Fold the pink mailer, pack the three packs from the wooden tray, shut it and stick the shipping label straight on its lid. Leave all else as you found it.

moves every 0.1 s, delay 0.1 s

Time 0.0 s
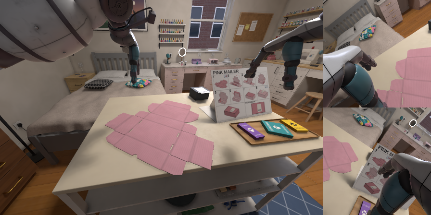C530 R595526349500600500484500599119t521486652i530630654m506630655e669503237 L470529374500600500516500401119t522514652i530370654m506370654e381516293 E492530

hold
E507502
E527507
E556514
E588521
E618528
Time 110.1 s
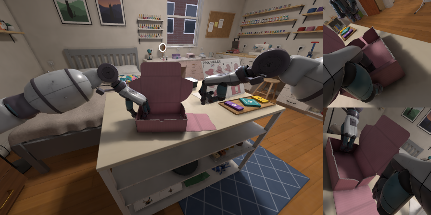C532 R551562365484597515429478567000t532556602i526560653m508554594e660540264 L470587367501600500400501497003t522452651i529429652m506428652e364553294 E501532

R451502485508513506500i500500501
R449501484510513507500i500499500
R449503484510512507500
R449503484510512507500
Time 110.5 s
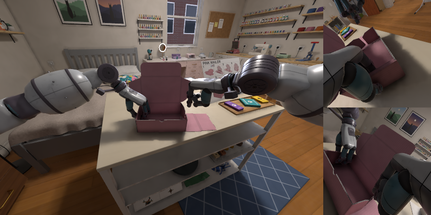C532 R534562359480594528442465574000t530554600i526561654m508555593e658541267 L470587367501600500400501497003t522452651i529429652m506428652e365553294 E501532

R448502485509513507500
R448502485509513507500t500501500e468520544
R448502485510513507500e457520550
R449503486510512506500e450523552
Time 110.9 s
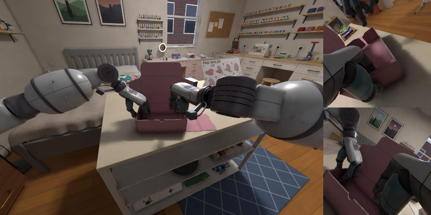C532 R510561351476586546463448577000t530554600i526560654m508555593e648548282 L470587367501600500400501497003t522452651i529429652m506428652e364553294 E501532

R449506491507510505500e444523551
R449509498505507503500e441520547
R449514506503504501500e441516541
R451517511e446513533 Le499501499
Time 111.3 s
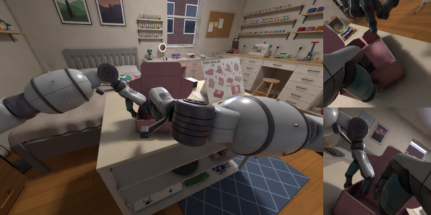C532 R491562347476579556476439576000t530554600i526560654m508555593e626557302 L470587367501600500400501497003t522452651i529429652m506428652e364553294 E501532

R459518513e457511523
R469517511e469510515
R483512507
R494505504500500500500
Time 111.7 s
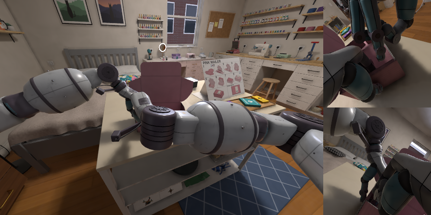C532 R473569351477579557477438575000t530554600i526560654m508555593e607561313 L470586367501600500400501497003t522452651i529429652m506428652e364552294 E501532

hold
hold
R501507505
R501511506
R501512506
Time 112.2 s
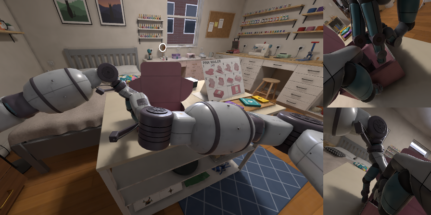C532 R473569352477578558477438575000t530554600i526560654m508555593e606562313 L470586367501600501400501497003t522452651i529429652m506428652e364552294 E501532

R500511504
R500511504
R500513504 L499516502500500501500
R500514504e501504498
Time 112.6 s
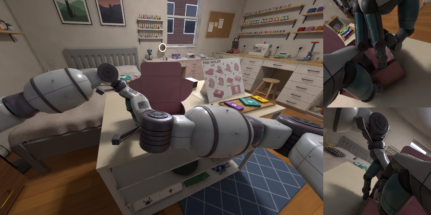C532 R473572352477578558477437575000t530554600i526561654m508555593e606565313 L470586367501600500400501496003t522452651i529429652m506428652e364552294 E501532

R500517504i500498499e501504498
R500519506i500496499e501505498
R500521506e500507498
Ri501495498
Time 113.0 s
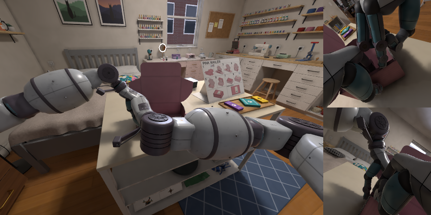C532 R473573352476577559478437574000t530555600i525563655m508555593e607566313 L470587368500600501400500496003t522451651i529428652m506428652e364552295 E501532

Ri501493498
Ri501494498
Ri501492498
Ri502490497
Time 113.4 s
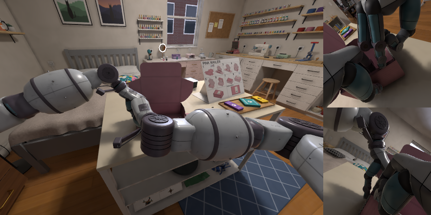C532 R473573352476577559478436574000t530555600i525566655m508555593e607566313 L470587368500600501400500496003t522451650i529428652m506427653e364552295 E501532

Ri502489496
R499517507
R499508506i502488496
R499497505i501489497
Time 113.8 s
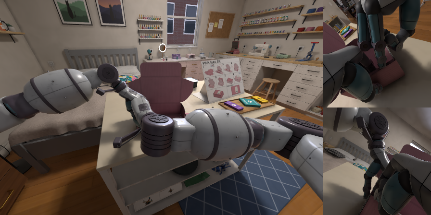C532 R473573352476577559478436574000t530555600i525565655m508555593e607566312 L470587368500600501400500496003t522451650i529428652m506427653e364552294 E501532

R502487502e500486503
R509480498i502489496e507482500
R526479494i500497499e525484490
R543484491i500501500e542487477
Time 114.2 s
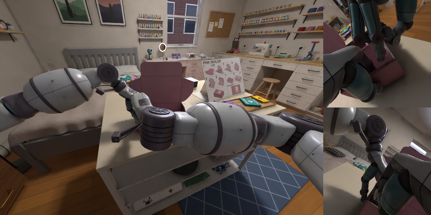C532 R475568351477578558477438575000t530554600i526558653m508554593e608561312 L470587367501600501400501496003t522451650i529428652m506427653e364552294 E501532

R551488491499499500500i500502501e551487468
R551489494497498498500e553484464
R547494502493494495500i500501500e556479459
R545497510490489493500e553473454
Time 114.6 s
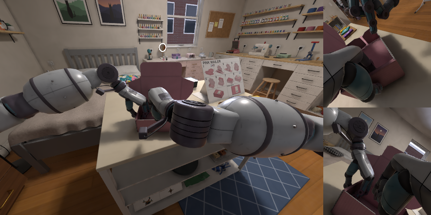C532 R494562347477579556475439576000t530554600i526559654m508554593e628556301 L470587367501600501400501496003t522451650i529428652m506427653e364552294 E501532

R544499513488487492500e548473454
R544498514488487492500e540474457
R544499514487487493500i500501500e533476460
R544499514487487493500
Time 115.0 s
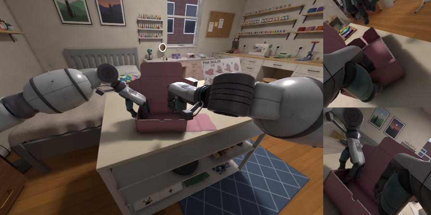C532 R513561350480589541456454578000t530554600i526559653m508554593e647545283 L470587367501600501400501496003t522451650i529427652m506427653e364552294 E501532

R544499514487486492500
R543499514488486492500
R542499514488487492500
R539500514488488493500
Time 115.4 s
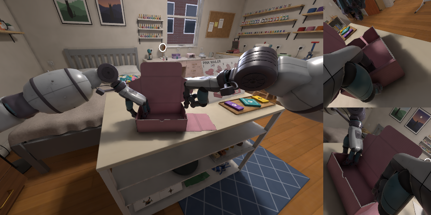C532 R529560354484596524440471574000t530554600i526559654m508554593e656538271 L470587367501600501400501496003t522451650i529427652m506427653e364552294 E501532

R525500510492492496500e501494498
hold
hold
hold
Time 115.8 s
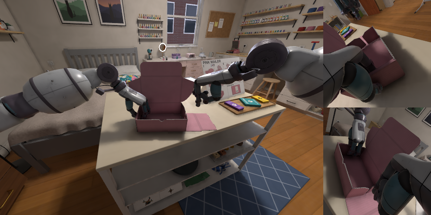C532 R543559357489599510428485568000t530554600i526559654m508554593e657536268 L470586367501600501400501496003t522451650i529427652m506427653e364552294 E501532

hold
hold
R501502503
hold
hold
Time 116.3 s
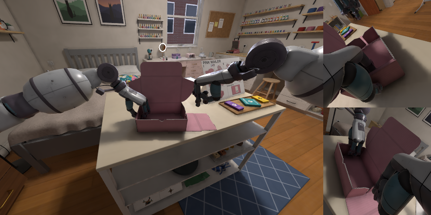C532 R543559357489599510428485568000t530554600i526559654m508554593e657536269 L470586367501600501400501496003t522451650i529427652m506427653e364552294 E501532

hold
Rt500501502i499505501m500500501
Rt499499519i498521505m499501514
Rt496479545i498543505m498518541
Rt493445551i501554502m498545556
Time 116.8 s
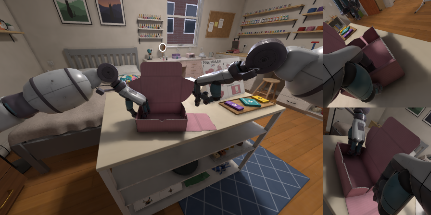C532 R543559357489599510428485568000t529554610i525570656m508554601e657536269 L470586367501600501400501496003t522451650i529427652m506427653e364552294 E501532

Rt493438533i504548497m498571545
Rt496453509i505530496m499551522
Rt498478498i504518496m500530503
Rt499491498m500513499
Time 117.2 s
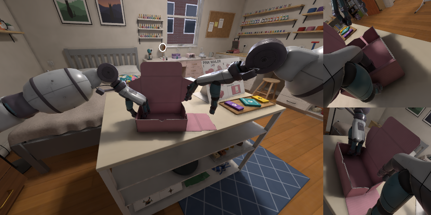C532 R543559357489599510428485568109t522492653i529624655m506620655e657536269 L470586367501600501400501496003t522451650i529427652m506427653e364552294 E501532

hold
Rt500501500i500501500m500499500
R503504503500498500500t500505501i500497500m500492500
R507508504501494502500t500508501i500493500m500489500
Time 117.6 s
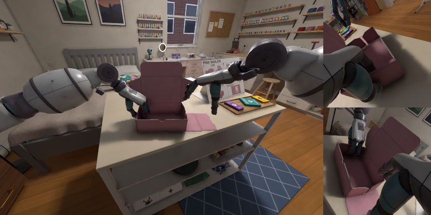C532 R543559357489599510428485568119t521488652i530628654m506627654e657536269 L470586367501600501400501496003t522451650i529427652m506427653e364552294 E501532

R510510505502492504500t500510501i500491500m500489500
R511510505502492505500t500510500i500490500m500489500
R512509505502492504500t500511500i500490500m500489500
R512510506501492504500t500511500i500489500m500489500
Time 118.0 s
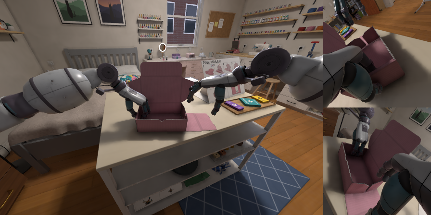C532 R547562358483598511422480559094t521500653i530616655m506612654e659539265 L470586367501600501400501496003t522451650i529427652m506427653e364552294 E501532

R511510506501492504500t500511500i500489500m500489500
R511510506502492504500t500511500i500489500m500489500
R511510505502492504500t500510500i500489500m500495500
R511510505502492505500t500508500i500495500m500496500
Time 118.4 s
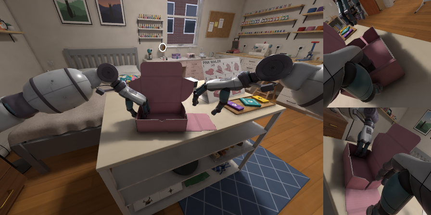C532 R551566360476596512417473548067t521513653i530602655m506599654e661543261 L470586367501600501400501496003t522451650i529427652m506427653e364552294 E501532

R511510505501492505500t500503500i500496500
R512511505501492504500t500502500
R511510506502492504500i500497500m500499500e501506497
R511510506502492504500t500507499i500494499m500497499
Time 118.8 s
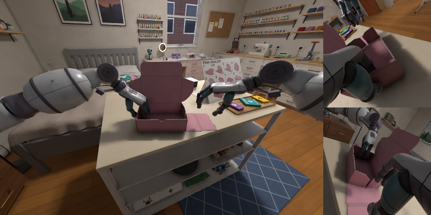C532 R556569361469594512413467537058t522518653i530597655m506597654e662547259 L470586367501600501400501496003t522451650i529427652m506427653e364552294 E501532

R511510506501492504500t500501500i500499500m500499500
R511510505501491504500i500501500
R511510505502491504500
R511510506502492504500m500501500
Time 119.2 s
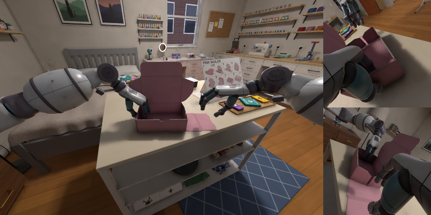C532 R560572362461592510412460525054t521520653i530595654m506595654e662551259 L470587367501600501400501496003t522451650i529427652m506427653e364552294 E501532

R512511505502494505500i500501500
R514515504501496506500
R516518503501498508500
R516520502501499509500
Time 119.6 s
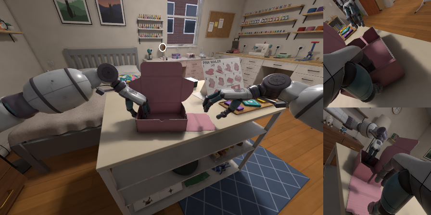C532 R566577363453588509414452517056t521520653i530596654m506596654e662555258 L470587367501600501400501496003t522451650i529427652m506427653e364552294 E501532

R512520502501500508500e503508490
R506520502501500506500
R502515502
R500509501500500501500
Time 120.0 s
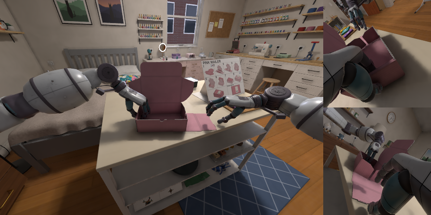C532 R570584363444582511419443515056t521520653i530596654m506596654e663559254 L470587367501600501400501496003t522451650i529427652m506427653e364552294 E501532

hold
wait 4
R499502502
hold
hold
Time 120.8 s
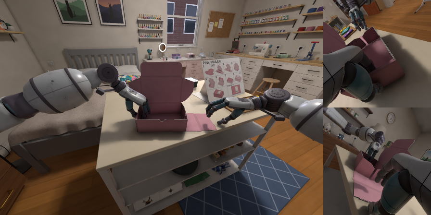C532 R569585363444582511419443515056t521520653i530596654m506596654e663560254 L470587367501600501400501496003t522451650i529427652m506427653e364552294 E501532

L499514501498500501500
L499506504491500500500
L499496508484500500500
L500488510480500500500
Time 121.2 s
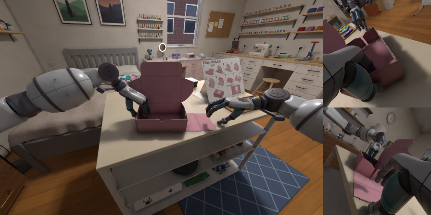C532 R570585363444582511419443515055t522520653i530596654m506596654e663560254 L470586367501600493400501496004t522450650i529427653m506426653e365552295 E501532

L501481509481500501500
L501484505486500501500
R498501499t499498500 L500490503492500500500
R490501499 L500497501
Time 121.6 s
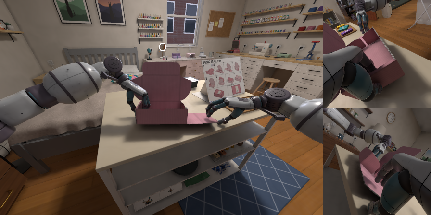C532 R569585363444582511419443516055t522521653i530596654m506596654e663560253 L470580369501596471400500496004t522450650i529427653m506426653e374550302 E501532

R481501499
R476502499 L500502499502500501500
R476501498 L500505498504500501500
R480498499500500498500t500498500e497497507 L500513496510500500500e486501489
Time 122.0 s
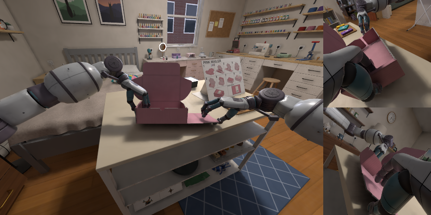C532 R563585363444582511419443516055t521520653i530596654m506596654e662561255 L470579369501595470400500496004t522450650i529427653m506426653e375550303 E501532

R484494500499500496500e498492508 L500520493516500500500
R486488500499500493500 L500523491519500500500
R487483500498500490500 L501523491518501500500
R483476501497500488500 L500516495511500500500
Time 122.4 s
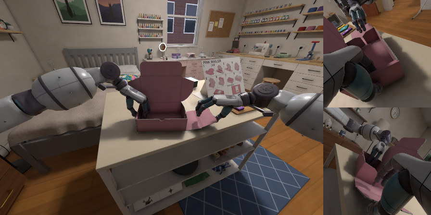C532 R556582362451587510415450516058t521517653i530596654m506596654e661558259 L470586368500600494400500496003t522450651i529427653m506427653e368551297 E501532

R476472502497500487500t501502500 L500516497503500500500
R466469502497500486500e485473532
R459469502497500485500t501503500e480470537
R453472501498500486500e475472540
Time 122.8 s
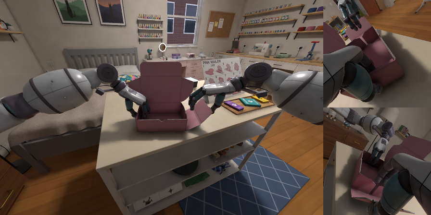C532 R545570362468595506407468518058t521517653i530596654m506596654e656550269 L470587367501600501400501496003t521450650i529427652m506426653e364552293 E501532

R451478501498500489500t500504500e472476540
R449487501498500493500e472482536
R451494502499501496500e474489530
R469498502t501503500e484493517
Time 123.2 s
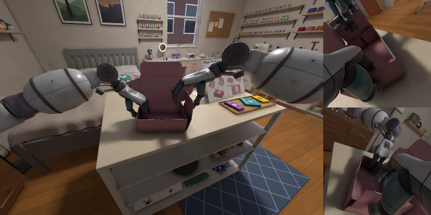C532 R525562362482598503403482519056t521519653i530596654m506596654e645540286 L470587367501600501400501496003t521450650i529427653m506426653e364552294 E501532

R489500501e495499505
Re501502499
hold
R503500502t500502500i500499500m500499500
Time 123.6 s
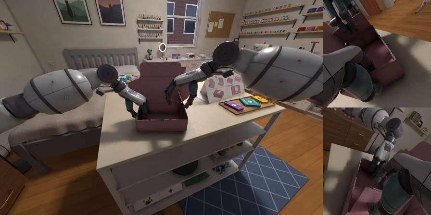C532 R520562362483599503403483519057t521519653i530596654m506596654e640539290 L470587368501600501400501496003t521450650i529427652m506426653e364552294 E501532

R520493504500499501500t500501500i500495500m500495500
R540486505500500502500i500492500m500492500e518500480
R552483506501500503500i500489500m500489500e522499475
R554484506501500504500t500501500i500497500m500497500e521500474
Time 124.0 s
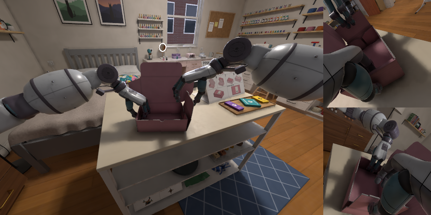C532 R528559362482598504404481519052t521519653i530592654m506592654e645539286 L470587367501600501400501496003t521450650i529427653m506426653e364552293 E501532

R554493508500500505500t500508500i500499500e521506472 L500515500
R555503510501500507500t501515498i500496499m500500499e520511471
R556509511501500509500t501520497i500491498m500496499e517515474
R555512510501500509500t500499500i500500501m500499500e516516473
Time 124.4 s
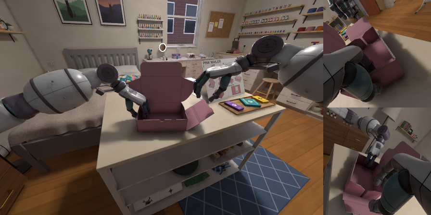C532 R551554365474596506405473518041t522526653i530587654m506588654e654541274 L470587367501600501400501496003t521450650i529427653m506426653e364552294 E501532

R548525507501500509500t499496501i500500501m500497501e514516475
R538539505501500509500t499497502i500500501m500497501e512519476
R524549504501500506500e508519482
R510549503500499503500t500505500e503517491
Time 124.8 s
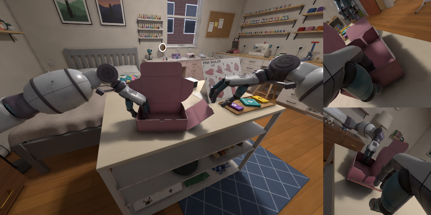C532 R572566368459591508411459517033t521530653i530583655m506584655e660548263 L470587367501600501400501496003t521450650i529427653m506426653e364552294 E501532

R491527503500496500500t500505499i500496499m500498499e496510506
R475501504500493499500t500502500i500501500m500499500e489503520
R466484505500492499500i500501500e485498527
R464481505499492500500e484496528
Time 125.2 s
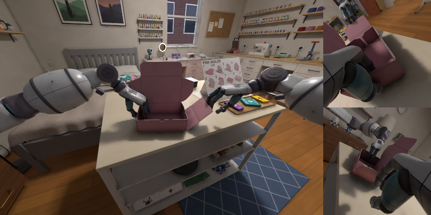C532 R566573368458591506410457511026t521535653i530581654m506581654e659553265 L470587367501600501400501496003t521450650i529427653m506426653e364552294 E501532

R463482504499493500500e484496527
R462484503500494500500m500501500e484496525
R461489503500494500500e484498523
R460493503500495500500e482498525
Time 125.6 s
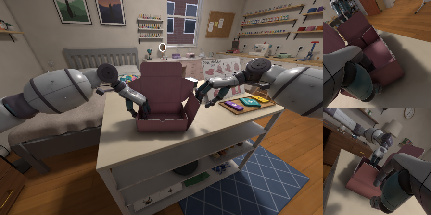C532 R551565369458591501409458502027t521534653i530582654m506582654e652552276 L470587367501600501400501496003t521450650i529427653m506426653e364552294 E501532

R461501503499496500500e483502522
R464505503500497500500e484503519
R469511502500498500500e488506513
R474515501e491506509
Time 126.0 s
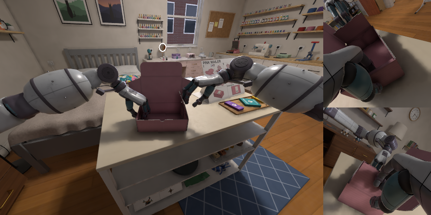C532 R535565369458591499409458497027t521534653i530582654m506581654e645552285 L470587367501600501400501496003t521450650i529427653m506426653e364552294 E501532

R481519501500500499500m500502501e494506506
R487521502500500497500i500502501m500501501e495504505
R491522502500500491500e495497506
R493521502500500485500i500502501e492485511
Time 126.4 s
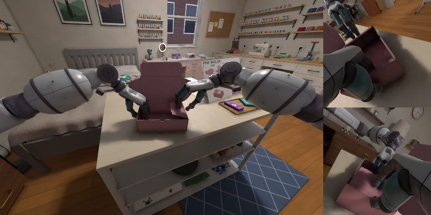C532 R528571369459591499409459496027t521534653i530581654m506582654e641554288 L470587367501600501400501496003t521450650i529427653m506426653e364552294 E501532

R494521502501500481500i501500500
R494522502501500480500
R495523501500500480500i500499500
R496521502500501482500m500499500
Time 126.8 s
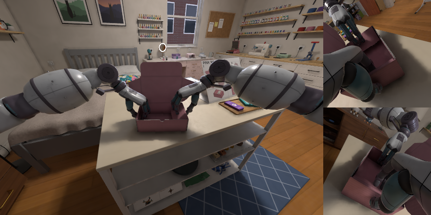C532 R527580369486599500401486496030t521532654i530582655m506583655e637547293 L470587367501600501400501496003t521450650i529427653m506426653e364552294 E501532

R497514502500500488500
R500507502500500495500t501503499m500498499
R500503502
hold
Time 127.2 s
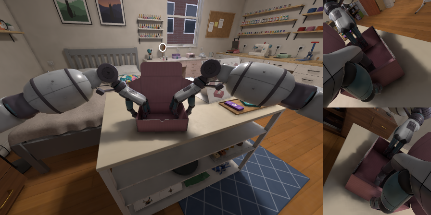C532 R527584369500600500400500496029t521533653i530582655m506582655e633543297 L470587367501600501400501496003t521450650i529427653m506426653e364552294 E501532

Rt500503500
Rt501506499i500495499m500498500
R501503502500500497500t502520495i500486496m500494498
R502504503500500495500t503532489i500478493m500489496
R501503503500500495500t504534487i499477491m500488495
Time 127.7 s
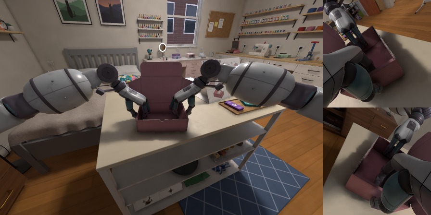C532 R527584369500600500400500496027t521534653i530581655m506582655e633543298 L470587367501600501400501496003t521450650i529427653m506426653e364552294 E501532

R500502502500500496500t503533487i499479492e497492503
R500502502
hold
R500502503m501494499
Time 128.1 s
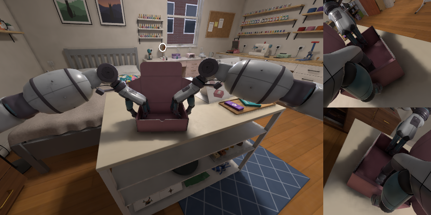C532 R528584369507600501400507496013t521541652i529573653m505574652e632540299 L470586367501600501400501496003t521450650i529427653m506426653e364552294 E501532

R498502502t504530488i500485495m501494499
hold
Rt504530488i500485495m500495499
R498503502499500502500m500495498
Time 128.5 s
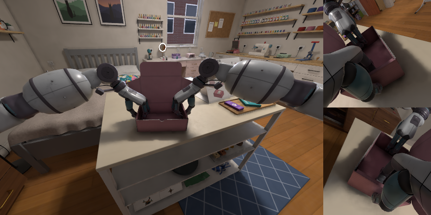C532 R529584369507600501400507497004t522545651i530568652m506570651e632540298 L470586367501600501400501496003t522450650i529427653m506426653e364552294 E501532

R500504502499500505500
R501506502500500509500
R502507502500500512500
R503508502499500515500
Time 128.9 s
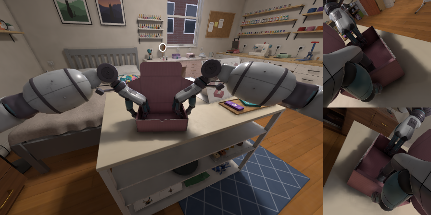C532 R529584369500600501400500497003t522545651i531569653m506570652e634543297 L470587367501600501400501496003t522450650i529427653m506426653e364552294 E501532

R504509502499500516500
R504510502499499516500t503527488i498484493m500493496e512522485
R504511502499499516500e510521486
R503511502499500513500t503525489i499482492m500490495
